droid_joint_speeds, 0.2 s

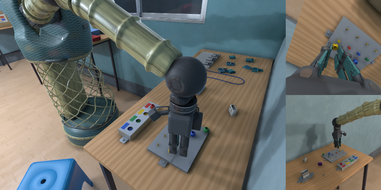R joints 109 36 7 45 -20 -63 -17, 889 -707 66, 0 -1 -100, 10 99 -1, 18. Torso joints 589. Camera 888 -1018 465, -25 78 -57, 96 25 -7

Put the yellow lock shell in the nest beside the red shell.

[0.50, -0.03, -0.28, 0.82, -0.06, 0.37, 0.56, 0.88, 0.000]
